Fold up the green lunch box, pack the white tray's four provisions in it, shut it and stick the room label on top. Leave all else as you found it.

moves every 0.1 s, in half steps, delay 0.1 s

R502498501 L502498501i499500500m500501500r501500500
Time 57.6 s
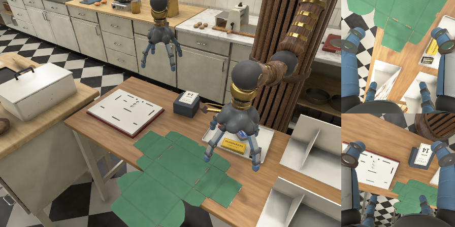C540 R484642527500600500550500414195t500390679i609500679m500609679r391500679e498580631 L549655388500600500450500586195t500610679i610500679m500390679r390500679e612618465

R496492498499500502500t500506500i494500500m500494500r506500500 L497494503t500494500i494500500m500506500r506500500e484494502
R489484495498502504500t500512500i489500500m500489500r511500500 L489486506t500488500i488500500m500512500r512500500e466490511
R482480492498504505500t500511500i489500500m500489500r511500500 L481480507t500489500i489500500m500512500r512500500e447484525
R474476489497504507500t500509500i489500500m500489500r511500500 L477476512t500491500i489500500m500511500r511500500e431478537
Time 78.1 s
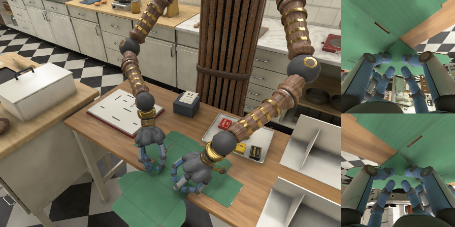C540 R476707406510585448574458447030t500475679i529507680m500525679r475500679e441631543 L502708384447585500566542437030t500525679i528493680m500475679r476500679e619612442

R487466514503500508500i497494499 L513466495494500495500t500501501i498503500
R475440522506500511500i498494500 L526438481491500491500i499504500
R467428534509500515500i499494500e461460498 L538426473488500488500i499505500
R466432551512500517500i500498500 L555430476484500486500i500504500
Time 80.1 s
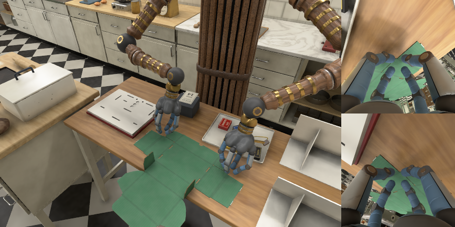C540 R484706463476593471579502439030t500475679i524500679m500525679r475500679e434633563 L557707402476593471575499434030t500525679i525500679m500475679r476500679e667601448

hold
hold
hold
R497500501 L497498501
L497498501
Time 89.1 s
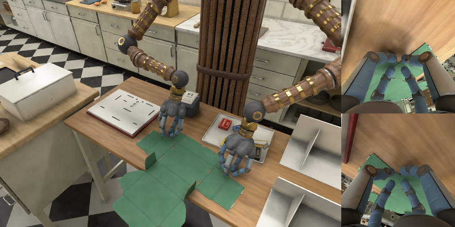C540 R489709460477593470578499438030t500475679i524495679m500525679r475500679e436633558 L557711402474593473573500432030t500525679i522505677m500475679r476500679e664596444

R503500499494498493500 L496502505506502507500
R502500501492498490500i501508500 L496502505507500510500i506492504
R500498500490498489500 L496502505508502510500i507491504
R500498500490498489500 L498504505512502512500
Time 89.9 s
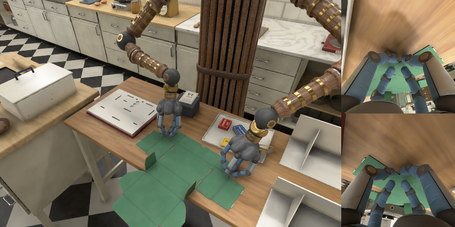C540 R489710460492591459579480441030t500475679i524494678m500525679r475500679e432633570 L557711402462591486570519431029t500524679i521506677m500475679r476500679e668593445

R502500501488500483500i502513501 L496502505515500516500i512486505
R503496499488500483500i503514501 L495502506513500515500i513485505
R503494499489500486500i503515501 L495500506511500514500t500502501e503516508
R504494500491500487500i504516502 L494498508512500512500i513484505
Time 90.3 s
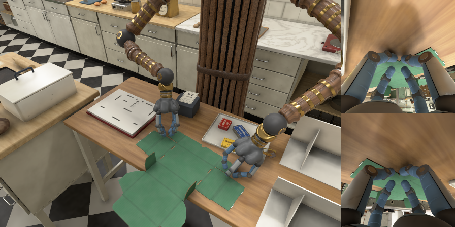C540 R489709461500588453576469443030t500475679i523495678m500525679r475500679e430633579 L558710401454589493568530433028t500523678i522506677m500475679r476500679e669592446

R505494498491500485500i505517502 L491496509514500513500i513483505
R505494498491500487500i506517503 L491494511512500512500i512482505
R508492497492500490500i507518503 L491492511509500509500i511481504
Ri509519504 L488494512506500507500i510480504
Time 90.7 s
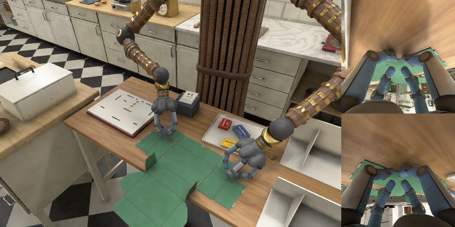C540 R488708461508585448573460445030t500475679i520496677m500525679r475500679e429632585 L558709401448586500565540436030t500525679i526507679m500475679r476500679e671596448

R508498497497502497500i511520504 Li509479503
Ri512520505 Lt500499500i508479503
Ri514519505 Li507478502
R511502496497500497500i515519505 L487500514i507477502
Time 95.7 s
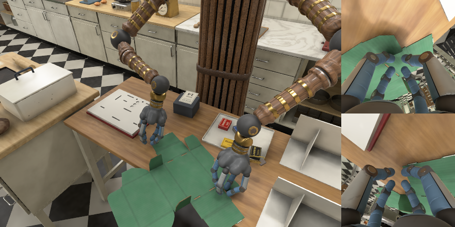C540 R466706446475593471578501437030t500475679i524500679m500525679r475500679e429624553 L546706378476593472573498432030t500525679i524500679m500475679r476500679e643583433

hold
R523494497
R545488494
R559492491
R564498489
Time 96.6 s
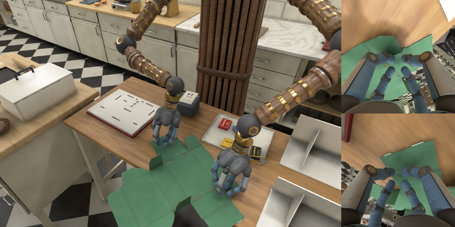C540 R484707443475593472578501437030t500475679i524500679m500525679r475500679e437628545 L546706378476593472573498432030t500525679i524500679m500475679r476500679e643583433

R501518503 L460478517
Re498496495 L449488516
Ri504500503 L444502517
Ri506500503 L446512513
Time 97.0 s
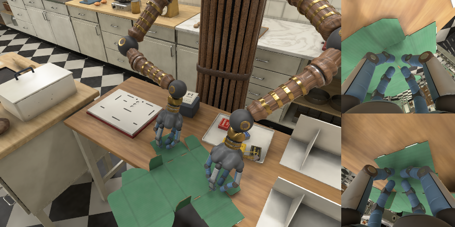C540 R485710443475593472578501437030t500475679i521500677m500525679r475500679e439629544 L539703380475593472573499432030t500525679i524500679m500475679r476500679e638582432

Ri507500504 L461520509e452518500
Ri508500504 L477526507
Ri508500504 L491528505
Ri509500504 L498526504
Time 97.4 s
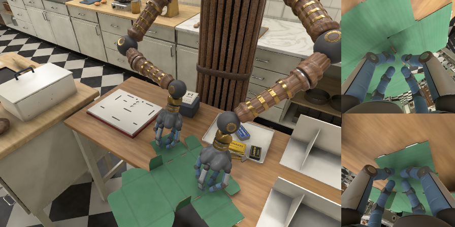C540 R485710443476593472578501437030t500475679i521500677m500525679r475500679e439628544 L529707382476593472573498432030t500525679i524500679m500475679r476500679e629586432

Ri510500505 L501514503
L501506503i503500501
Ri511500505 Li505499502
Ri512500505 Li506499503
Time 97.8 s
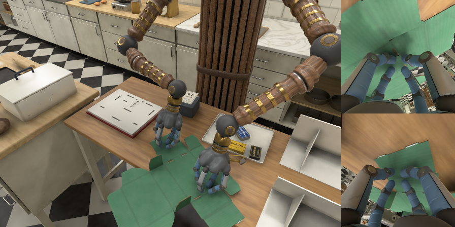C540 R485710443475593471578501437030t500475679i521500677m500525679r475500679e439628544 L528711382476593472573498432030t500525679i520500677m500475679r476500679e628588433

Ri513500505 Li507499503
R497504503 L500502504i508499504
R491504505i514500506 L500502509i509499504
R484504506 L499502517i510499505
R477504507i514498506 L499502526
R467506509i514496506 L499502532i512498505
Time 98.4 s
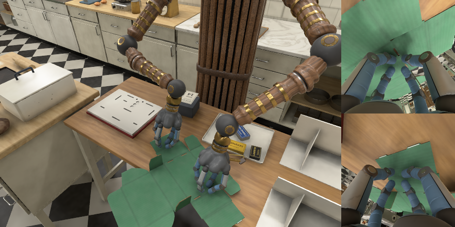C540 R484710443476593471578501437030t500475679i523504678m500525679r475500679e438628545 L528710383476593472573498432030t500525679i521501677m500475679r476500679e629589433

R463506510i514494506 L499504537i512498505
R458506510i515494506 L497504540i513497506
R458506510i515493506 L496504542i514497506e502502501
R458506510i515492506 L497504545
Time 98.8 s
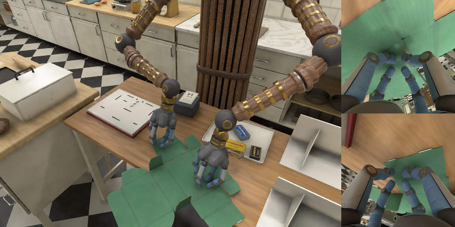C540 R477710444476593471578501437030t500475679i523504678m500525679r475500679e435627548 L528710390476593471573498432030t500525679i521501677m500475679r476500679e631589433

R458508510i515491506 L497504547i515497506
R461508509i515491506 L496504544i516496506
R464508506i515491506 L495504540
R470508504 L497506536i516496506
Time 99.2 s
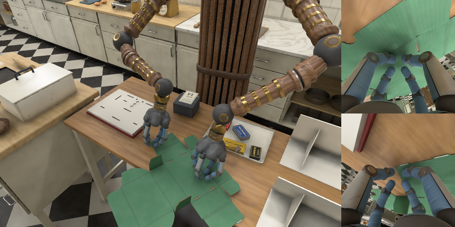C540 R470710446476593471578501437030t500475679i524502678m500525679r475500679e431626552 L527710399476593471573498432030t500525679i522501678m500475679r476500679e632590433

R473508506i515492506 L497506531i516496506
R480508506 L498506523i517496507
R485508504 L499506517i517495507
Ri516492506 Li518495507
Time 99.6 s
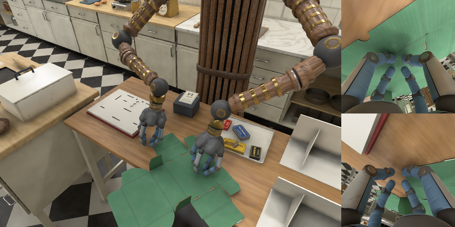C540 R465710446476593471578501437030t500475679i524500679m500525679r475500679e430625554 L526710404476593471573498432030t500525679i523501678m500475679r476500679e633591434

hold
hold
R497486497501496503500i516494506 L496486498504496502500i519496507
R499462488503492503500 L492462488507492503500
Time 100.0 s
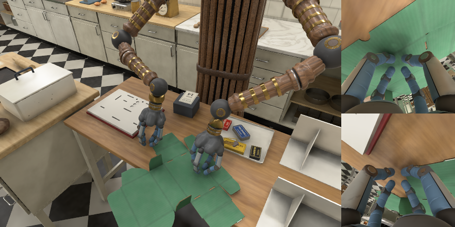C540 R465709446476593471578501437030t500475679i525498679m500525679r475500679e429625555 L526710405476593472574499432030t500525679i524499679m500475679r476500679e633591434

R508446477503486503500i511498503e487462461 L488448473509488504500e492468490
R516438465505480504500i493504497 L483442460513484506500i495502498
R522440446506474505500i487506495 L476448445518478508500i486503495
R529448432508468506500i487506496 L473456429520474509500i485503495
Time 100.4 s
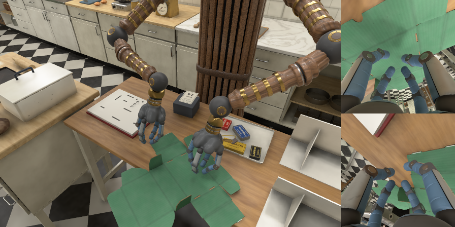C540 R466698439477593471585505448030t500475679i535496683m500525679r475500679e427618548 L522699397475594477580507441030t500525679i537497684m500475679r476500679e632585432

R532458424510468507500i492503497 L469462422522472510500i491502496
R532472424509470504500 L465466421522472510500i496501498e447508500
R530490428505476502500 L464474418520474509500e433512503
R527506435504482502500 L464484418516478509500e420524508
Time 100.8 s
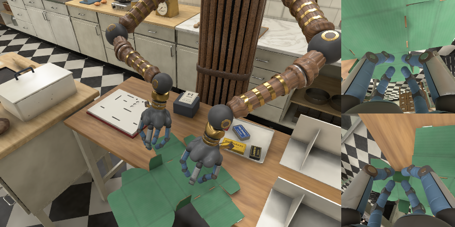C540 R473691422480594473595512470030t500475679i525500679m500525679r475500679e431607530 L515691380472595488590521462030t500525679i525500679m500475679r476500679e624585431

R518526460501490503500 L467498426510482507500e411528513
R507540484 L471510437506486505500e403526516
R503546497498500499500 L480526462503492503500
R501544498 L492542490
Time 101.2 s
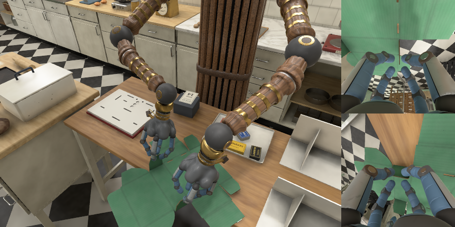C540 R477697414480594474596514476030t500475679i525500679m500525679r475500679e438607520 L508692364469595494593529476030t500525679i525500679m500475679r476500679e607589433

R503540499 L498548504
R505536498 L499546506
R504524502 L501540507
L499538508
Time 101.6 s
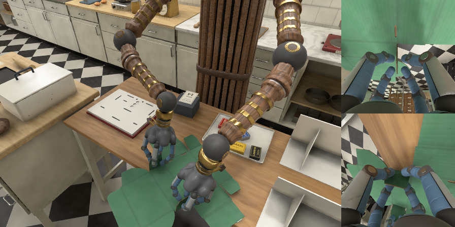C540 R478706413481595474596513476030t500475679i525500679m500525679r475500679e442611520 L507703363469595493593529476030t500525679i525500679m500475679r476500679e600596437

L499522506
R499498502
L503496503
hold
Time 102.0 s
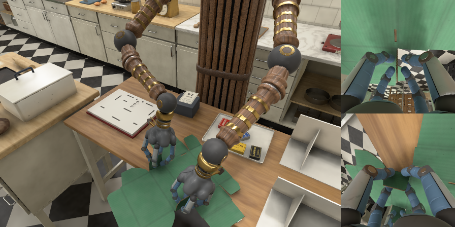C540 R478707413481594473596513476030t500475679i525500679m500525679r475500679e442612520 L507707364469595493593529476030t500525679i525500679m500475679r476500679e597599439

hold
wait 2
L502494505
hold
hold
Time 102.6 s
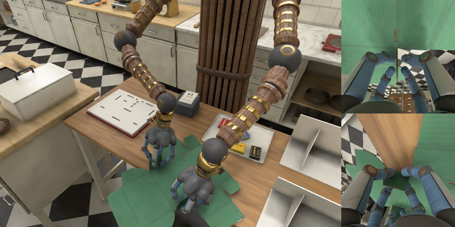C540 R478707413481594473596513476030t500475679i525500679m500525679r475500679e442612520 L507707364469595492593529476030t500525679i525500679m500475679r476500679e597599439

hold
Rt500505500i496500500m500494500r505500500 Lt500495500i495500500m500504500r505500500
Ri495500500 Lm500505500
Rt500506500i495500500m500494499r505500500 Lt500495500i495500500r506500500
Rt500506500i495500500m500493499r506500500 Lt500495500i494500500m500505500r506500500
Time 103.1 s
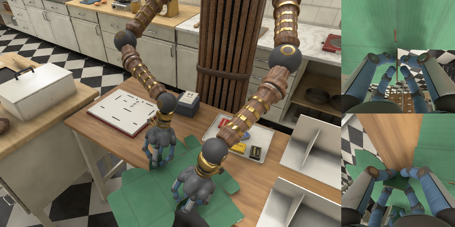C540 R478707413481594473596513476022t500479679i521500679m500520680r479500679e442612520 L507707364469595492593529476022t500521679i522500679m500479679r479500679e597599439

Rt500506500i495500500m500494500r505500500 Lt500495500i494500500m500505500r506500500
Rt500506500i495500500m500495500r506500500 Lt500495500i494500500m500505500r506500500
Rt500506500i494500500m500494500r506500500 Lt500494500i494500500m500506500r507500500
Rt500501499i494500499m500499499r506500499 Lt500494500i494500499m500505500r507500499
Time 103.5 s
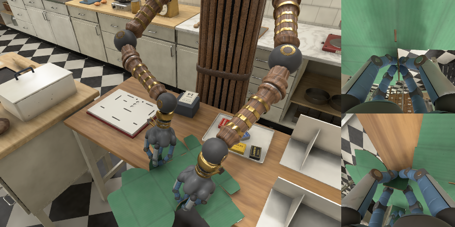C540 R478707413481594473596513476010t500485680i516500679m500515680r485500679e442612520 L507707364469595492593529476012t500515679i516500680m500484679r485500680e597599439

Ri494500500m500499499r502500499 Lt500494500i499500499m500506500r502500499
Rt500505497i496500498m500494497r505500497 Lt500493495i488501493m499510494r512500493
Rt500514493i485501490m501482490r517499490 Lt500485490i476501485m499522485r524500484
Rt500522488i474501481m501471481r528499481 Lt500478483i466501476m499532475r534500475
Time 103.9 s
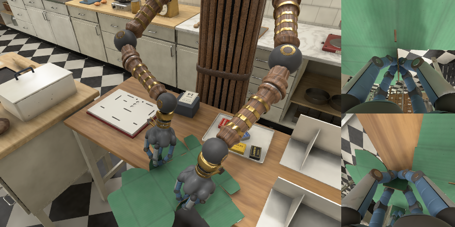C540 R478707413481594473596513476008t500487679i512499680m499514679r487501679e442612520 L507707364469595492593529476005t500512679i513499679m501487679r488500680e597599439

Rt500524485i469501477m501466476r534499476 L502494505500498500500
R498494504500498500500i470500478 L503492508
R496492505500494500500r532498477 L506492511500496500500m499530478
R491494505500490500500e492488499 L509492515500490500500t500479486i470502478
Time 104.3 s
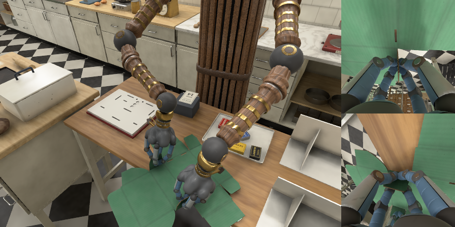C540 R477706413481594473596513477003t500490678i510500678m499512679r489501678e442612520 L507706364469595492593529477002t500511678i511499678m501489678r490501679e598599438

R489496506500486500500 L511494520500486500500
R487498505500484500500 L513496525500484500500e521490492
R484498506500482500500 L513498530500482500500e523490493
R484496506500480500500 L515496531500480500500
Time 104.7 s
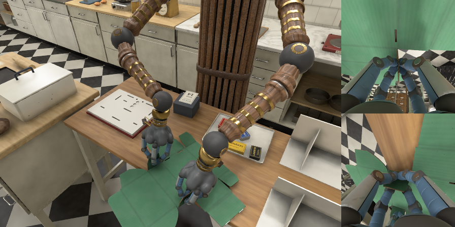C540 R474706414483594471598513487003t500489678i510500678m499512679r489501678e439610522 L510706369470595489595528487002t500511678i511499678m501489678r490501679e606597436

R486496507500480500500 L516498533500480500500
R486498507500480500500 L515498535500482500500
R489500506499482497500 L514498533502484501500
R491498505499484497500 L512496527502486501500
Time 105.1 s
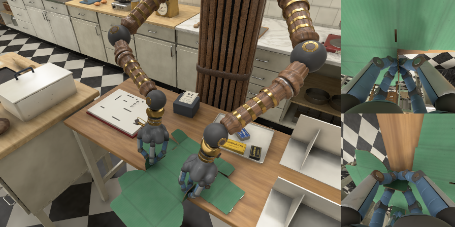C540 R471706415488594469599513502003t500489678i510500678m499512679r489501678e435608525 L513706375472595484596529501002t500511678i511499678m501489678r490501679e614594435

R493498506500488500500 L510498522500488500500
R496502505500492500500 L506502516500492500500i470503479m498530478r532499477e494498499
R498502504500494500500 L504504511501496498500e488500501
R499500502
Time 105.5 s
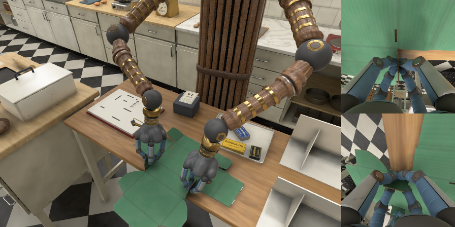C540 R470706415491594468599513510003t500489678i510500678m499512679r489501678e433607527 L514706379473595482595529509002t500511678i511499678m501489678r490501679e618593434

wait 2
Ri471501479m503468477r532497477
R501498503
hold
L502498501
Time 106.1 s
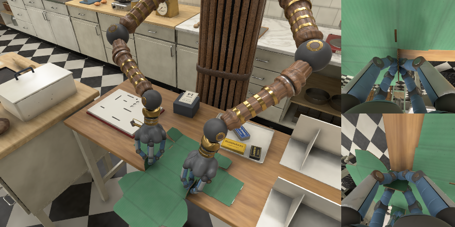C540 R470707415491594468599513511003t500489678i510500678m499512679r489501678e433607527 L514707379474595482596528509002t500511678i511499678m501489678r490501679e618593434

R503498503
Lt500479485i470504479m497530477r532498477
hold
hold
Rt500513492i481501488m502479487r520498487 Lt500487492i481503489m498519488r520499488
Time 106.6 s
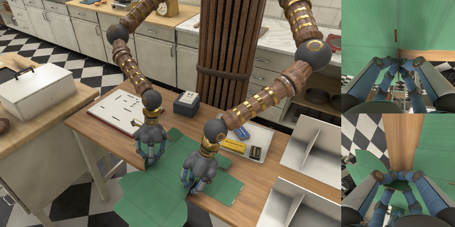C540 R470707415491594468599513510003t500489678i510500678m499512679r489501678e433607527 L514707379474595482596528509002t500511678i511499678m501489678r490501679e618593434

Rt500502499i497500498m500496498r504500498 Lt500498499i497500498m500503498r504500498
Rt500499500i501500500m500501500r499500500 Lt500501500i501500500m500499500r499500500
Rt500499500i501500500m500501500r499500500 L499498502t500501500i501500500m500499500r499500500
Rt500498499i502500499m501501499r499500499 Lt500501499i501500499m499499499r498500499
Rt500498499i502500499m501502499r499500499 L501498503t500502499i502500499m499498499r498499499
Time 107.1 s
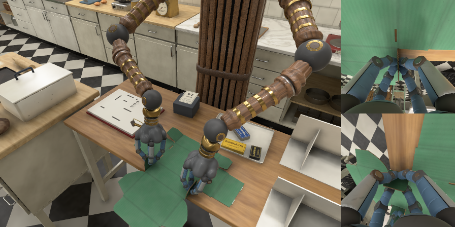C540 R470707415491594468599513511007t500487679i512500678m498514679r486501679e433607527 L514707379474595482596528509007t500513679i514499679m501486679r487501679e617593434

Rt500493499i508500499m501507499r493499499 Lt500507499i507501499m499493499r491499499
Rt500487500i513500501m502512500r488499500 Lt500513500i513501500m499487500r486499500
Rt500490500i510500501m501510500r490499500 Lt500510501i510501501m499489501r489499501
Rt500495501m501505501 Lt500505501i506501501m500494501r494500501
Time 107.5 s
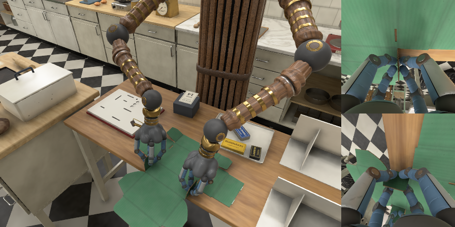C540 R470707415491594468599513511020t500480678i519500677m499520678r481501678e432607527 L514707379474595482596528509020t500520678i519499678m500481677r481501678e617593434

R498490504r498499501 L501490503i501500501m500499501
R497470507 L503468503t500499500
R500450511 L506448507498500499500r501500500
R504440515r501500500e482470501 L511440509495502496500e512462488
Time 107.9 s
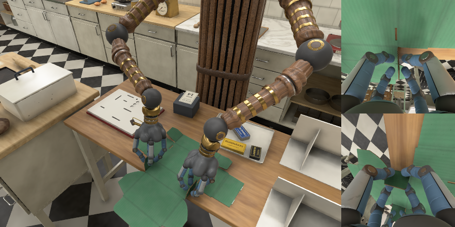C540 R470705415491594468599513511031t500475679i525500678m500525679r475500679e431606528 L514705379474595482596528509031t500526679i525500679m500475679r475500679e619592434

R521444522502500496500 L520444518494510495500e521460488
R549462533502498490500 L540464529492522494500e541468492
R577482543503496484500 L554484540490530493500e552478497
R591488547502496481500 L562490543490534493500e557478499
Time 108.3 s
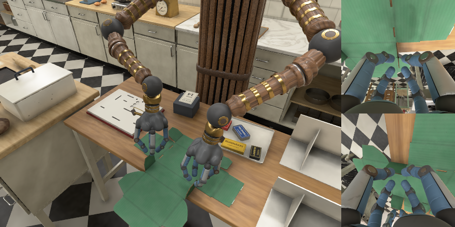C540 R475693420495595468599509511030t500475679i525500678m500525679r475500679e427602531 L519693383475595479597525500030t500525679i525500679m500475679r476500679e627583431

R590488549503498479500 L562490543490534493500e556476501
R588490548503498479500 L562490543490534493500e556476503
R586502548502496481500 L561490545490534493500e553472504
R581522545501496483500 L561492545490534493500e552470506
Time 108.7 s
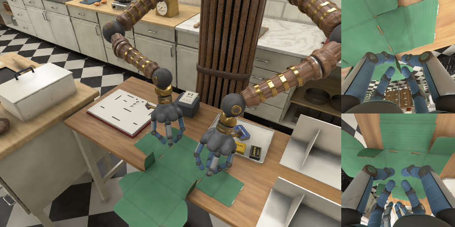C540 R495690431509595470599495513030t500475679i525500678m500525679r475500679e427607535 L533691392474594477594519472030t500525679i525500679m500475679r476500679e641577431

R572542544501498483500 L560492542488534492500e550468507
R563556539502498486500 L558494542488534492500
R553560533500498489500 L557498539490532493500
R540556527501500492500 L551512532492528494500
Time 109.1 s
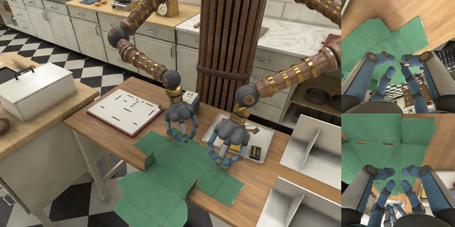C540 R511699440521593471597483515030t500475679i525500678m500525679r475500679e430617540 L546690401473593475584510447030t500525679i525500679m500475679r476500679e654570433

R529548519501500494500 L546532519495522498500
R513540510 L538556504500512500500
R501530503 L529566493504504502500
R498516504i501500501 L519556491e494532504
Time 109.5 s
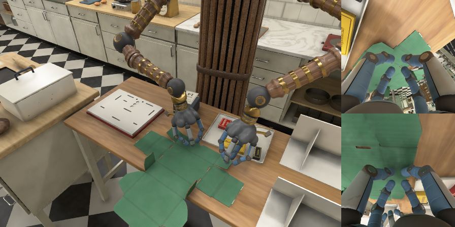C540 R518710444525593471597479515030t500476679i524500678m500525679r475500679e435624542 L556697405471592476575506434030t500525679i525500679m500475679r476500679e661571436

L511538494501500503500e495520502
Rt500496502i503498503 L505516498499500502500
Rt500495503i504497503
Ri505497504
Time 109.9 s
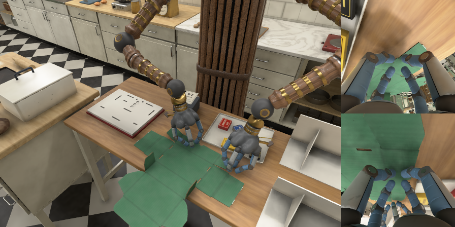C540 R517710444524593471597480515027t500478677i522502677m500525679r475500679e435624543 L559706404469592477574508433030t500525679i525500679m500475679r476500679e661576437

Rt500494504i507497504
Ri507497504
Rt500493503i508497504
Ri509496504 L497498501
Rt500492504i510496504
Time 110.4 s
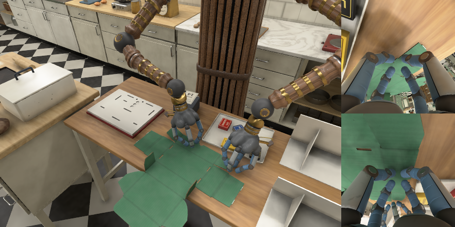C540 R518710444524593471597480515027t500478678i521501678m500525679r475500679e435624543 L559706404469592477574508433030t500525679i525500679m500475679r476500679e662576437

Rt500492504 L497498501
Rt500492504i511496505
Rt500491504i512496505
Ri513496505 L499500502
Rt500490504 L499508502
Ri514496505 L497518501502498501500
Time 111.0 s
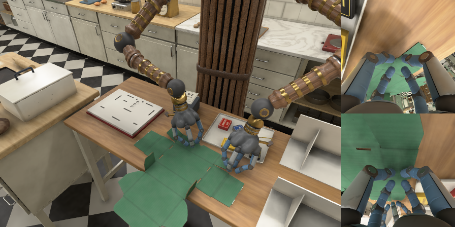C540 R518710444524593471597480515028t500477678i521500678m500525679r475500679e435624543 L559706403469592477574508433030t500525679i525500679m500475679r476500679e661576437

L494522504503498503500
Rt500490505i515497506 L493520506503500503500
Ri516497506 L492512507506500507500
L492502507507502510500
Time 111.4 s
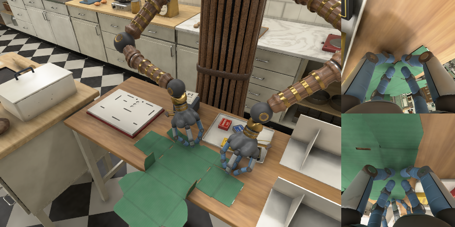C540 R518710444524593471597480515029t500476678i522500678m500525679r475500679e435624543 L558710404468592478575511434030t500525679i524500678m500475679r476500679e660580438

Rt500489505i517497506 L493502506510502511500
L494502504512502512500i504498502e500500500
Ri517498506 L495500506512502512500
L495500506513500515500i505496502e504502502
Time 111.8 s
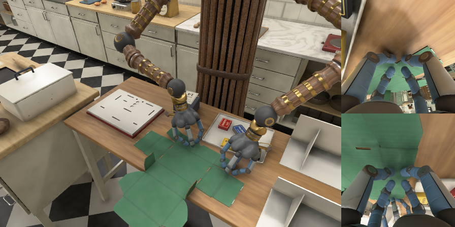C540 R518710444524593471597480515029t500476679i523499678m500525679r475500679e435624542 L557711404461591485573521435030t500524679i522503677m500475679r476500679e661579438

Ri518498507 L495500502513500515500i506494503e512514508
L494498504513500515500e523532517
Rt500489505i518499507 L496496505514500513500t500502501i506493503
Ri519499507 L495494506512500512500i506492503
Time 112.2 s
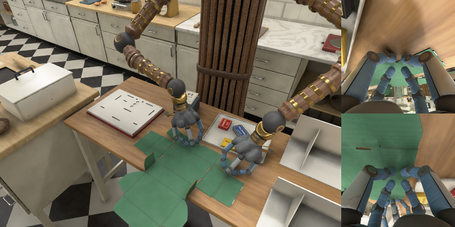C540 R518710444524593471597480515029t500476679i523499678m500525679r475500679e435624542 L557710404452587493570534437029t500524678i523505678m500475679r476500679e664581440

Rt500488504 L492490507510500511500i506491503
Ri520499507 L491486509509500509500i506490503
L489482510506500505500i506489503
L488482512i507488503
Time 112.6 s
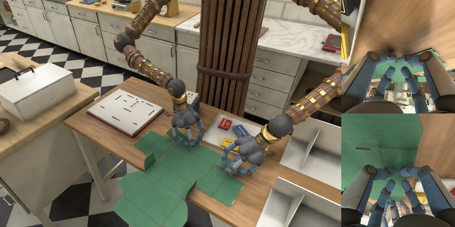C540 R518710444524593471597480515029t500476679i523499678m500525679r475500679e435624542 L557708404446584499567542440030t500525679i523505678m500475679r476500679e670587444

Ri521501508 L486482511t500499500i508488503e497492497
L483480514i508488503e493486492
Ri522502508 L480474520i509489503e496484494
L478470525e493476490
